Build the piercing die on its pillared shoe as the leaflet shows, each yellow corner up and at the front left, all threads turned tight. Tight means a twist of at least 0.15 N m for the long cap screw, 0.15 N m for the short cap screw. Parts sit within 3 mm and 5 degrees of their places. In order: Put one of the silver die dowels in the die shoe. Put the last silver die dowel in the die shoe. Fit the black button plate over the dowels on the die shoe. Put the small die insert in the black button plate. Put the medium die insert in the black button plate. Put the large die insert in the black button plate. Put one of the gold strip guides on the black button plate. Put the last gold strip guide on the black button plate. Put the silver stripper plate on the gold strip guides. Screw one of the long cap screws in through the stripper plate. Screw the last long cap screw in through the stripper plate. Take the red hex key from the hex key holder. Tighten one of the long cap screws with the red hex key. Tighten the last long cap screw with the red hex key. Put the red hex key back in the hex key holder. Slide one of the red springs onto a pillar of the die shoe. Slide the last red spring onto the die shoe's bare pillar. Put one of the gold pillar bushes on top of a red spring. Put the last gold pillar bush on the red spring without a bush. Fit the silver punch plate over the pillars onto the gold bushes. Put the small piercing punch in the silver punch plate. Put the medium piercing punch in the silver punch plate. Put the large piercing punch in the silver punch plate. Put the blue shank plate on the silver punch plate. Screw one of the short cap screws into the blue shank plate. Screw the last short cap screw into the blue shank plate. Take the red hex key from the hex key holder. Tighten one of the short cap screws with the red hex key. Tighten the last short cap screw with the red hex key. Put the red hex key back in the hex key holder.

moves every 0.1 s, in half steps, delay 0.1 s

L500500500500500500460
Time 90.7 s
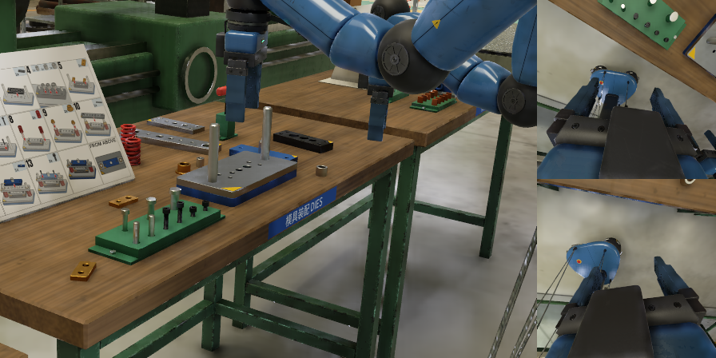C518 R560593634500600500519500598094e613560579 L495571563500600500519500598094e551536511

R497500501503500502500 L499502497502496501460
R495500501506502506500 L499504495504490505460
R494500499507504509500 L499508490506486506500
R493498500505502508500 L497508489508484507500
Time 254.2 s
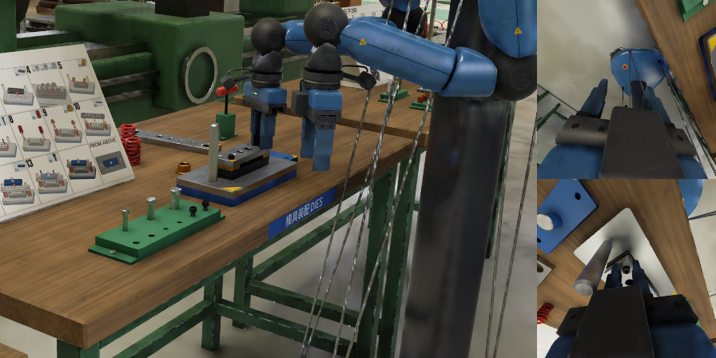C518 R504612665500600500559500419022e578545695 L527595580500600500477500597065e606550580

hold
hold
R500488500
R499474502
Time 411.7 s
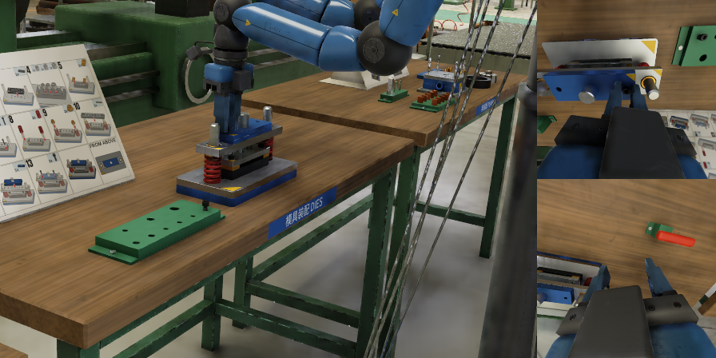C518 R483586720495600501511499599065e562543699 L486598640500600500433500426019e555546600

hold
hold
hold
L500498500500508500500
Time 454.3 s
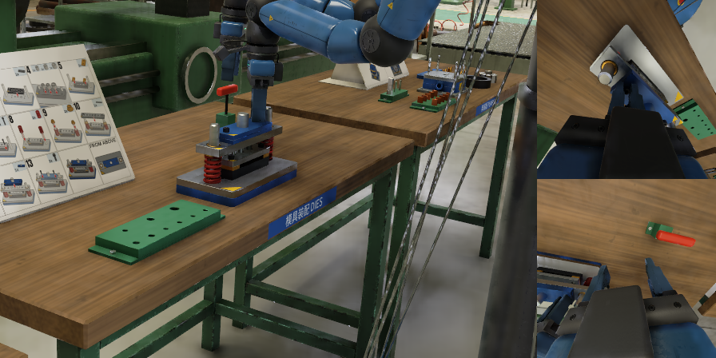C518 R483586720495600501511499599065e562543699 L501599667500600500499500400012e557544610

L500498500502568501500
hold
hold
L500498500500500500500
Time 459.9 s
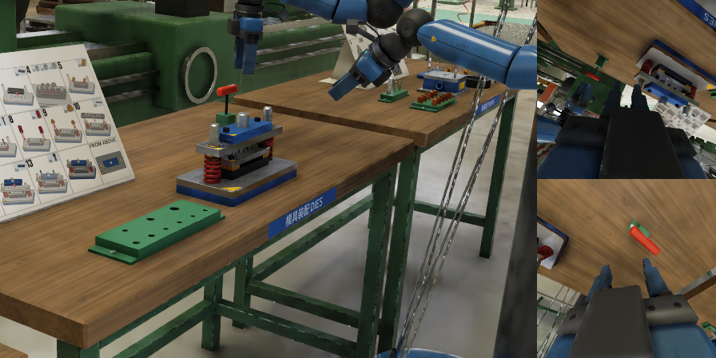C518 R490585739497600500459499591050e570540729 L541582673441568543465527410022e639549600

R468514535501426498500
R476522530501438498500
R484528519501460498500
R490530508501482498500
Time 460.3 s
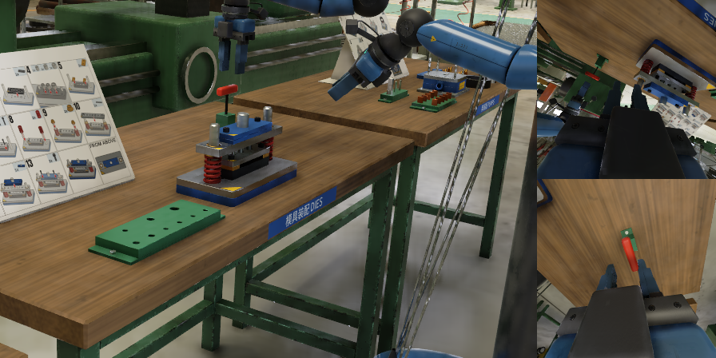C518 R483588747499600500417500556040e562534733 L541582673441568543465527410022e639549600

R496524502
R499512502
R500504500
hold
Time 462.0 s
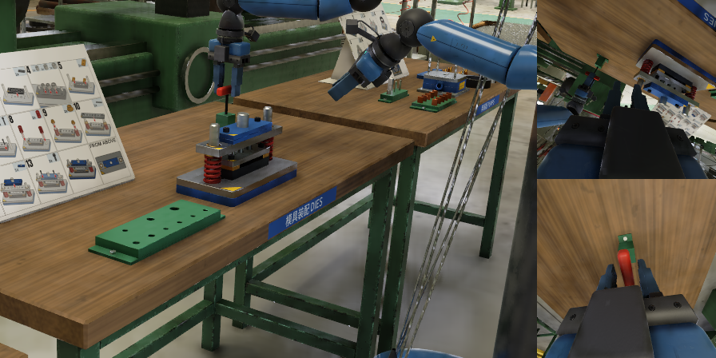C518 R481604747500600500413500549040e559532733 L541582673441568543465527410022e639549600

R502548501
R500532500
R500516500
hold
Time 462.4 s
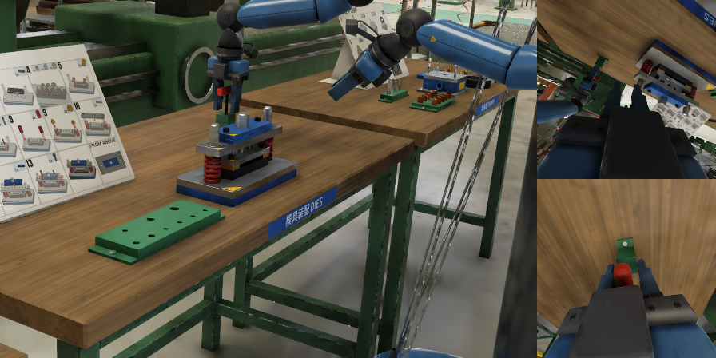C518 R481614747500600500413500549040e556529734 L541582673441568543465527410022e639549600

hold
R503500499500500500460
hold
R500500500
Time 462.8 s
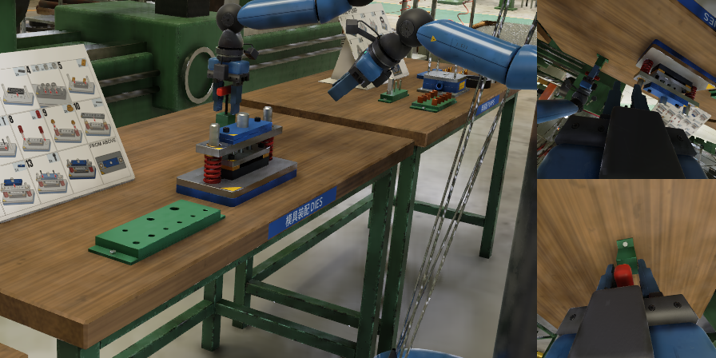C518 R481614747500600500413500549040e556529734 L541582673441568543465527410022e639549600

hold
hold
hold
hold
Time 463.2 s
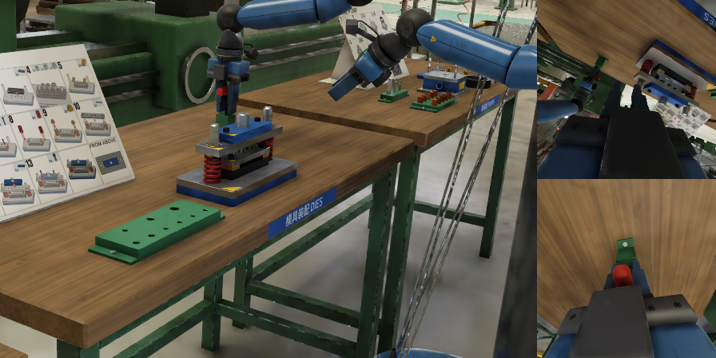C518 R481614747500600500413500549022e556529734 L541582673441568543465527410022e639549600

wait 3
R500472500
R500444500
R503428499
R501422498
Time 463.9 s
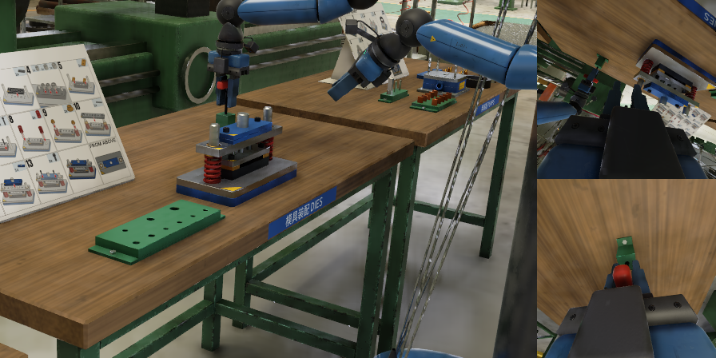C518 R481610747499600500413500549022e558531734 L541582673441568543465527410022e639549600

R502428489501498498500
R503436476501496498500
R502448453498490499500
R502458429498482499500
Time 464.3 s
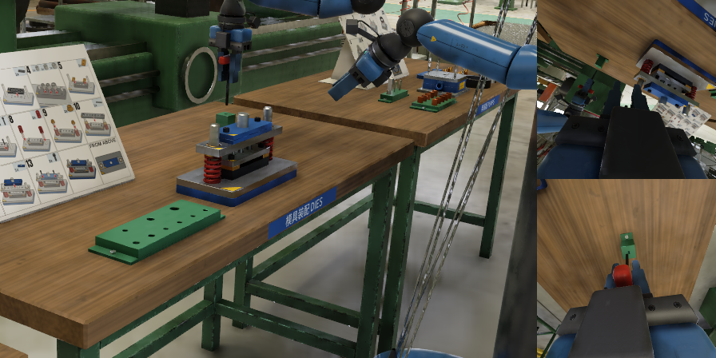C518 R481592744499600500412499547022e561533732 L541582673441568543465527410022e639549600

R505466408501476498500
R506472395500472500500
R505476389500472500500
R506476387500472500500
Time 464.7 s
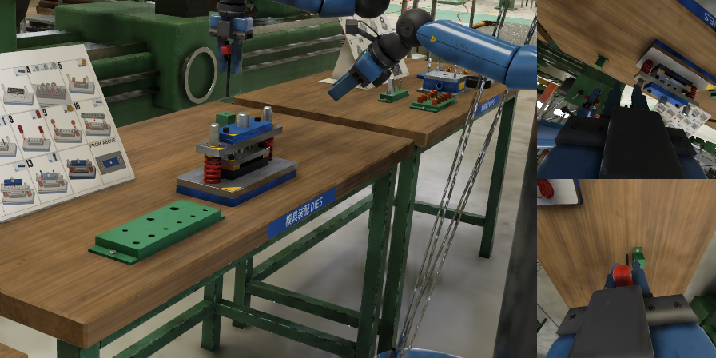C518 R482584725500600500405500532022e562535724 L541582673441568543465527410022e639549600

R506478387498472499500
R506478387498472499500
R506478387500472500500
R504478386500472500500
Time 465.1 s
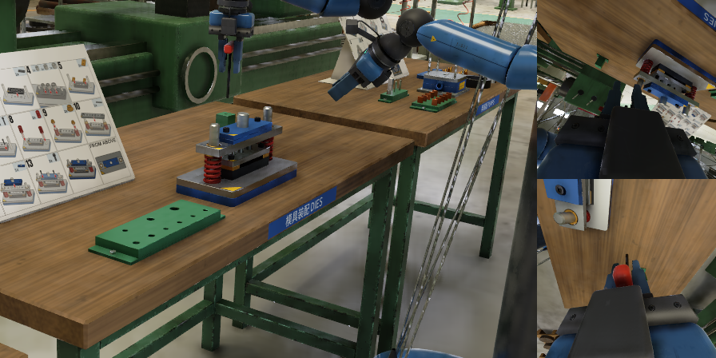C518 R483580703500600500401500513022e561534714 L541582673441568543465527410022e639549600

R504480386498472499500
R506480387497472501500
R506482387499472502500
R506484387500472500500
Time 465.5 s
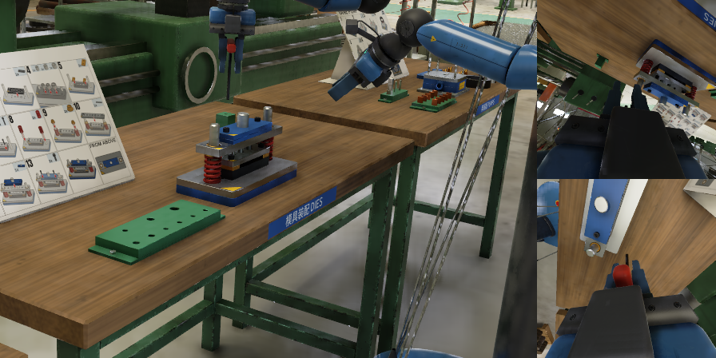C518 R485575675500600500401500489022e559529702 L541582673441568543465527410022e639549600

R505488389500472500500
R505496394500472500500
R504508410497476501500
R505516429497482501500
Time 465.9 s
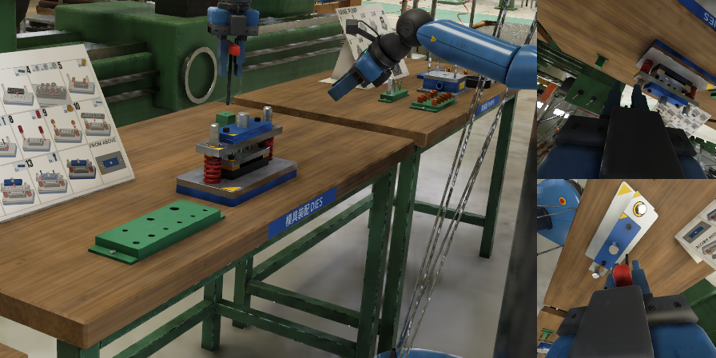C518 R486573651500600501405500468022e555520689 L541582673441568543465527410022e639549600

R504522454499488502500
R501524475
R501518491
R499510497
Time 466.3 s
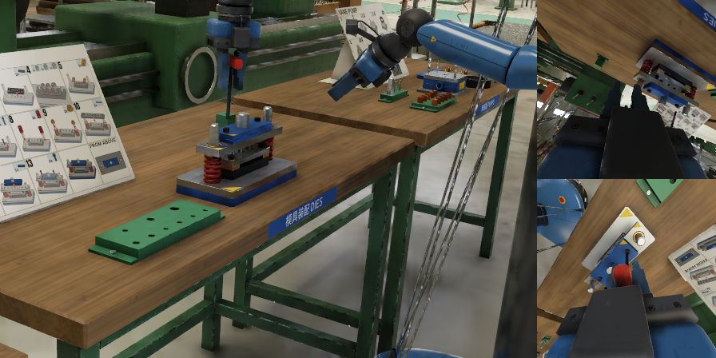C518 R487577639500600500409500459022e554514683 L541582673441568543465527410022e639549600

hold
R500502500
hold
hold
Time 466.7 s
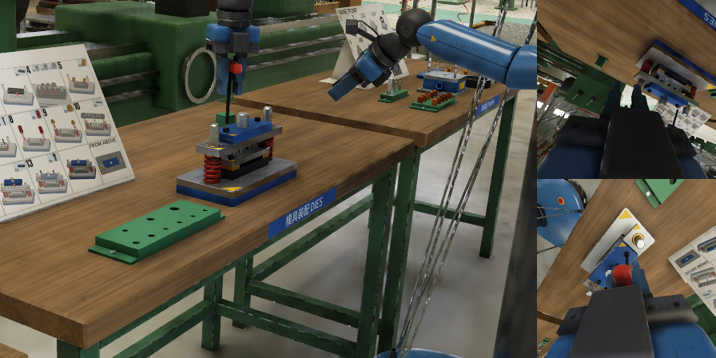C518 R486579639499600500409499459022e554513682 L541582673441568543465527410022e639549600

hold
R499502506499502497500
R498508511500506496500
R498512508
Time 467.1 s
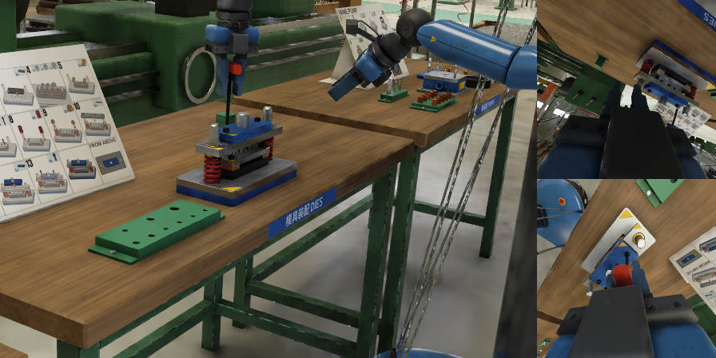C518 R486580639501600500408500460022e553513683 L541582673441568543465527410022e639549600

R498514503500504500500
R500508500499514502500
R502502501500528500500
R500500500500544500500
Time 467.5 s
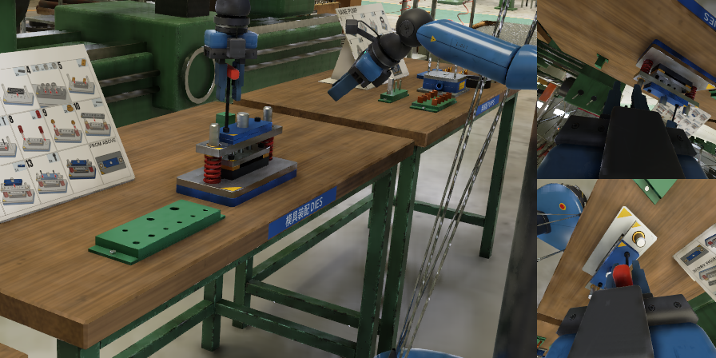C518 R486583640501600499405501468022e552512683 L541582673441568543465527410022e639549600

R500500500500558500500
R500498500500564500500
R500498500501564498500
R502498501501564498500
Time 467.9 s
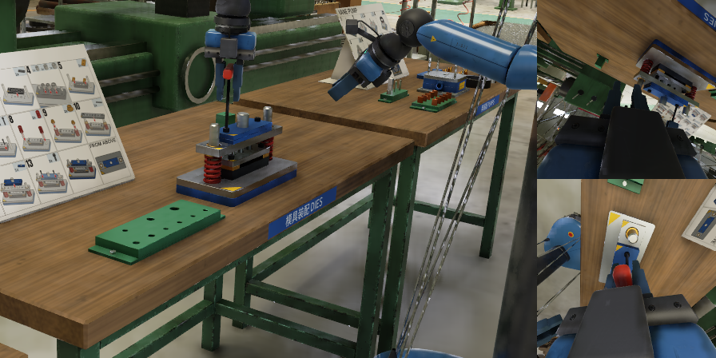C518 R486583640500600499401501512022e553513683 L541582673441568543465527410022e639549600

R502500501500564500500
R502498501500564500500
R502498501501564498500
R502498501501564498500
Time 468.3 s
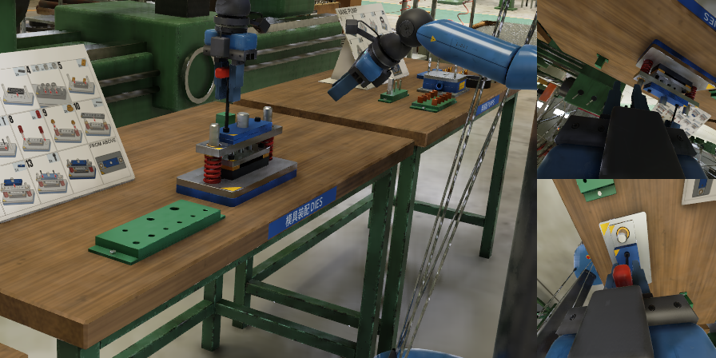C518 R486583640500600499418501557022e553513683 L541582673441568543465527410022e639549600

R503498499501564498500
R503498499501564498500
R503498499500564500500
R503498499500564500500
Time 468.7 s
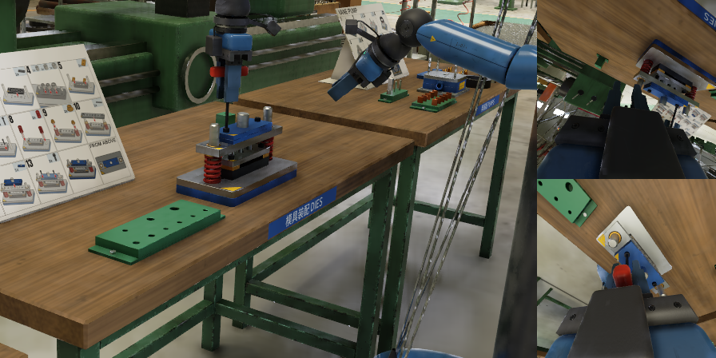C518 R485583640500600500455500589022e552512683 L541582673441568543465527410022e639549600

R503498499498564499500
R502498501498564499500
R503498499499562497500
R503498499499554497500
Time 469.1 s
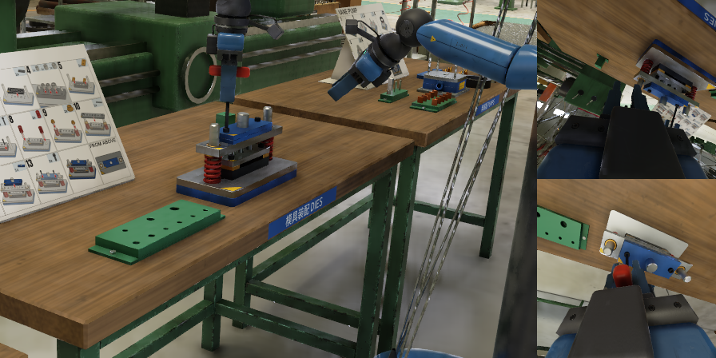C518 R485583640499600500502500600022e553513683 L541582673441568543465527410022e639549600

R503498499500542500500
R503498499500530500500
R503498499498522499500
R503498499498514499500
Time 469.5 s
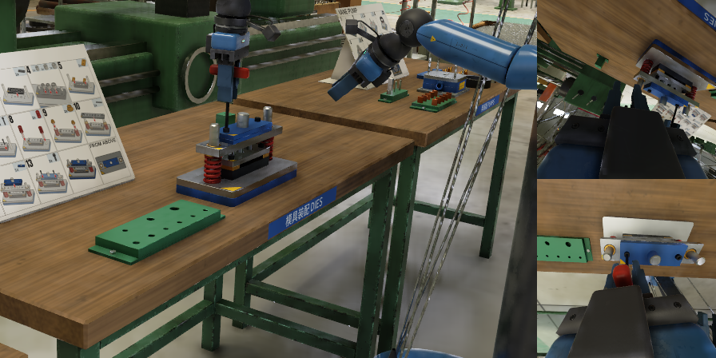C518 R485583640499600500529500596022e553513683 L541582673441568543465527410022e639549600

hold
hold
R501498498498494499500
R501498498498486499500
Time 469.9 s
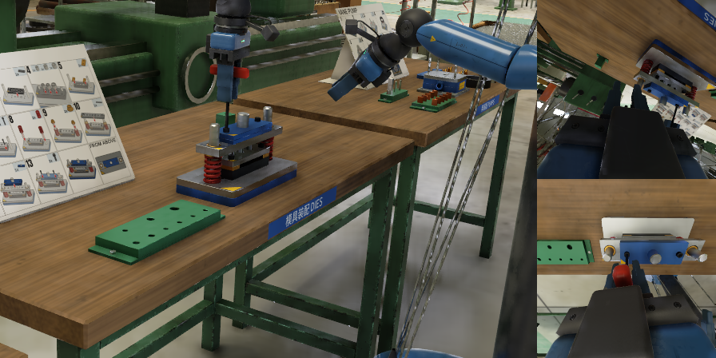C518 R485583640499600500532500595022e553513683 L541582673441568543465527410022e639549600

R504490498500488500500
R503478499500492500500
R504460505499490497500
R507450511501480498500
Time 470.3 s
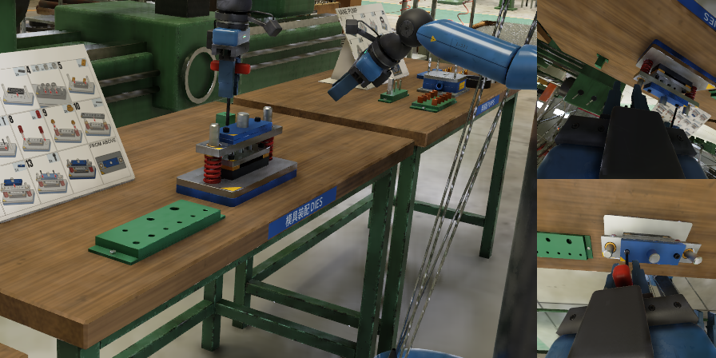C518 R486580640499600500525501597022e553514683 L541582673441568543465527410022e639549600

R513460522500454500500
R518476529500430500500
R522486534500416500500
R524492535501412498500
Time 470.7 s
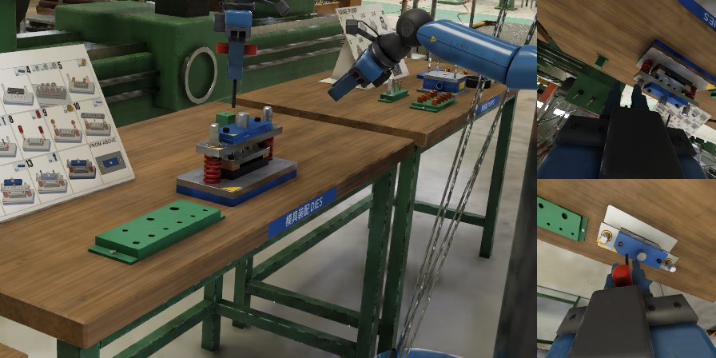C518 R489572645500600499484501599022e556520687 L541582673441568543465527410022e639549600

R523494537501412498500
R523496537500412500500
R523500537500412500500
R524500538502410501500
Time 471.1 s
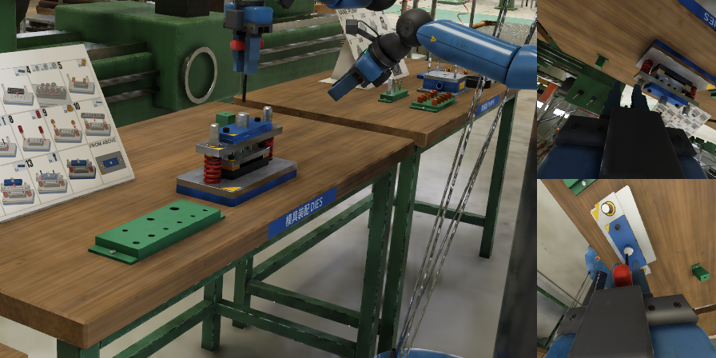C518 R494571653500600499426501567022e561527692 L541582673441568543465527410022e639549600

R525502536500410500500
R524506535501412498500
R520514533501416498500
R518524529500424500500
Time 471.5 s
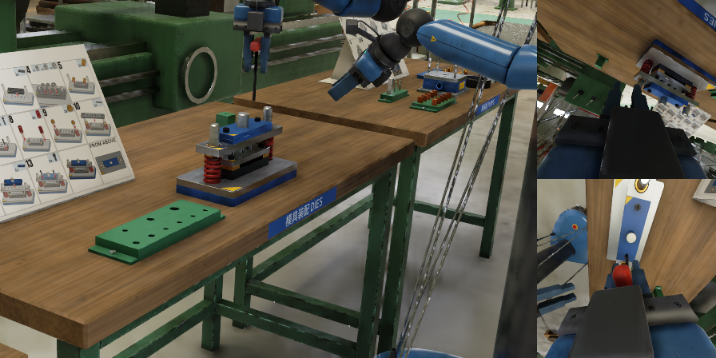C518 R499572661501600500400501505022e566533697 L541582673441568543465527410022e639549600

R515530523500446500500
R510530515500470500500
R503522506500488500500
R502514501
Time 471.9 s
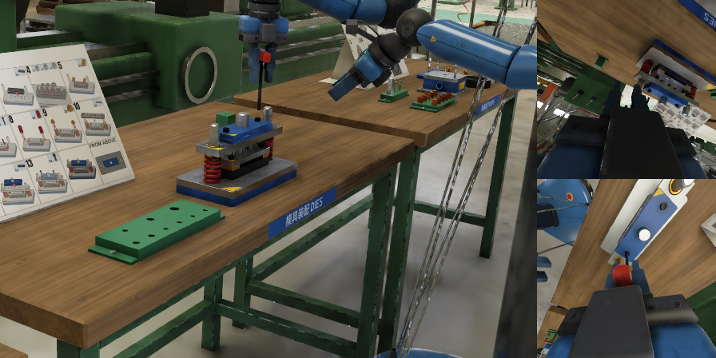C518 R502578665501600500404501471022e570537700 L541582673441568543465527410022e639549600

hold
R501502498
hold
R502500501
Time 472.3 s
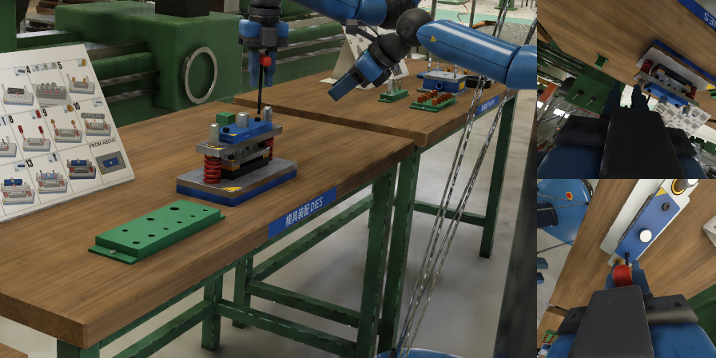C518 R502579665501600500404501471022e571537701 L541582673441568543465527410022e639549600

hold
hold
hold
R498504508500496500500
R497508512499492502500
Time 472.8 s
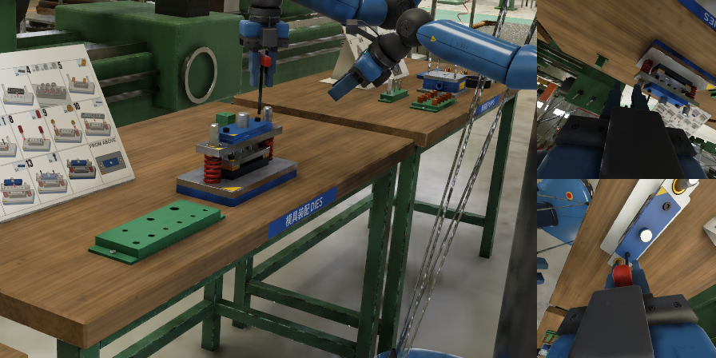C518 R502580665501600500404501471022e571538701 L541582673441568543465527410022e639549600

R499512509
R500514504502500501500
R500508500502512501500
R500504500500528500500
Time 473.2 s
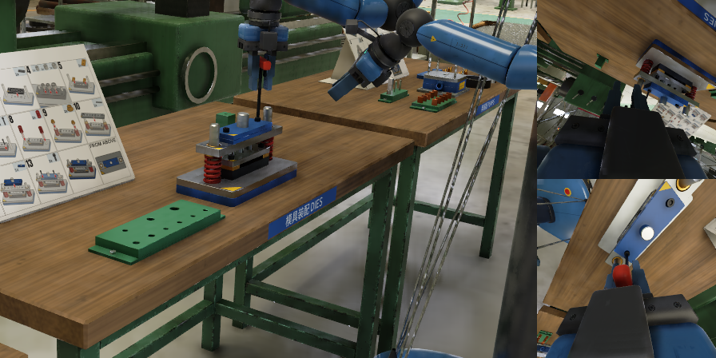C518 R501582667500600500405500468022e572538702 L541582673441568543465527410022e639549600

R500504500500546500500
R500502500501558498500
R500500500501562498500
R502500501500564500500
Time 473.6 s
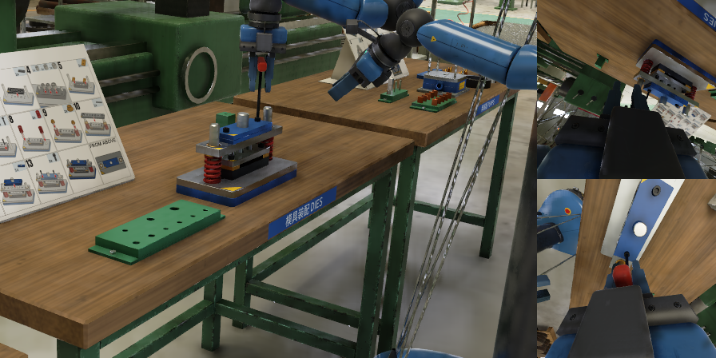C518 R501582667500600500400500499022e572538702 L541582673441568543465527410022e639549600

R502500501500564500500
R502500501500564500500
R502500501501564498500
R502500501501564498500
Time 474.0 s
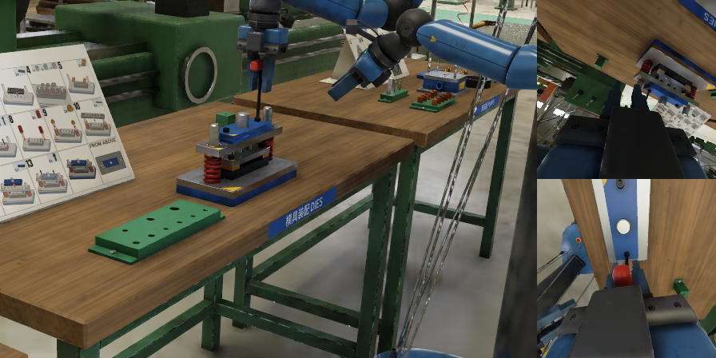C518 R501583667500600499411500546022e572539702 L541582673441568543465527410022e639549600

R502500501501564498500
R502500501500564500500
R502500501500566500500
R502500501501566498500
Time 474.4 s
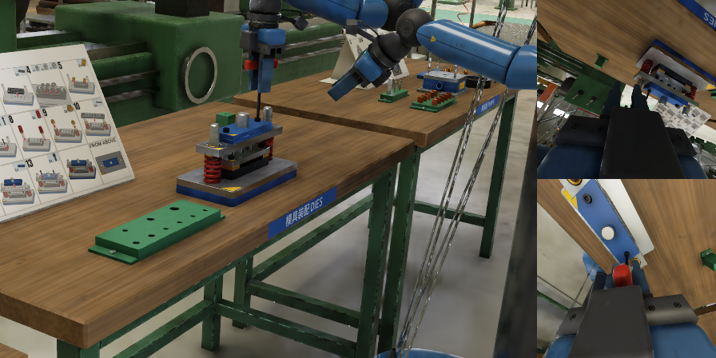C518 R501583667499600499444500583022e572539702 L541582673441568543465527410022e639549600

R502500501499564497500
R502500501499564497500
R503500499500564500500
R503500499500562500500
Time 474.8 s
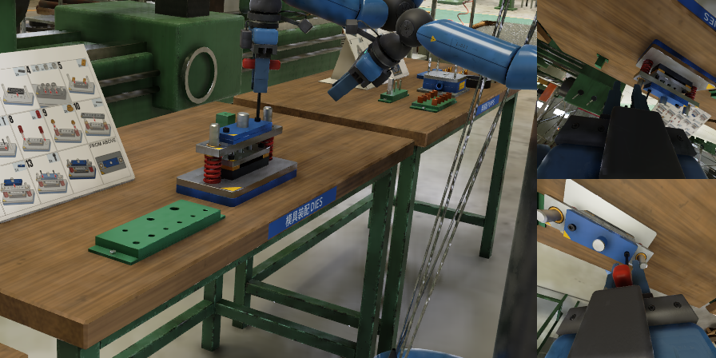C518 R501583667499600499491501600022e572539702 L541582673441568543465527410022e639549600

R503500499498552499500
R502500501499540497500
R501500498499530497500
R501500498499522497500
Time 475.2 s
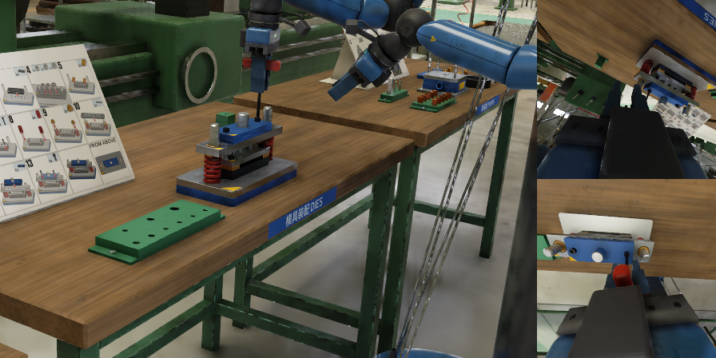C518 R501583667499600500529501596022e572539702 L541582673441568543465527410022e639549600

R503500499500512500500
R503500499500506500500
hold
hold
